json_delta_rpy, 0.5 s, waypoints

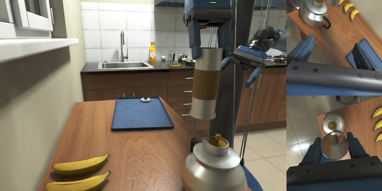R 675 -35 353, 30 21 -93, 56 -83 0, 59. L 446 21 261, 71 -39 -59, -28 -92 27, 94. Camera 1130 22 387, -85 -43 -31, -46 89 0

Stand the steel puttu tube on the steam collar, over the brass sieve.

{"right": {"position": {"x": 39.6, "y": 47.4, "z": -14.9}, "rotation": {"roll": 0.4, "pitch": -0.3, "yaw": 2.6}, "grip": 0.51}, "left": {"position": {"x": -0.3, "y": 0.0, "z": 0.2}}}
